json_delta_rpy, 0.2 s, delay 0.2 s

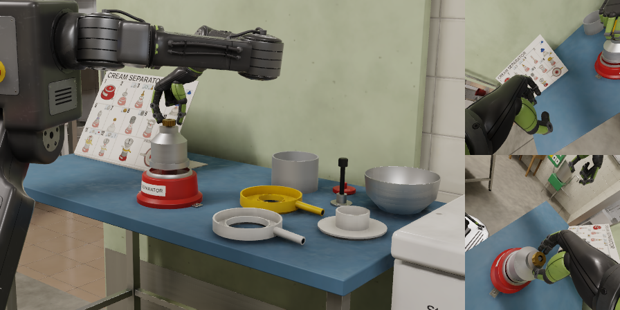R 451 -195 212, 1 0 -100, 20 98 0, 39, tips 15 20 125, 23 74 125, 6 74 126, -9 40 62, -22 40 56. L 494 143 315, -1 0 -100, -87 49 1, 25, tips 16 -19 106, 17 -74 107, 7 -43 74, -10 -40 66, -21 -40 59. Base. Camera -1216 -840 524, 94 27 -22, 28 -96 1

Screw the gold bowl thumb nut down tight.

{"right": {"position": {"x": -0.1, "y": 0.4, "z": 0.0}, "rotation": {"roll": -0.1, "pitch": 0.1, "yaw": 24.2}, "grip": 0.29, "thumb": {"thumb_x": 0.0, "thumb_y": 5.0, "thumb_z": 0.0}, "index": {"index_x": 0.0, "index_y": -4.5, "index_z": 0.0}, "middle": {"middle_x": 0.0, "middle_y": -5.0, "middle_z": 0.0}, "ring": {"ring_x": -0.5, "ring_y": 0.6, "ring_z": 1.2}, "little": {"little_x": 0.5, "little_y": -0.5, "little_z": 1.8}}}
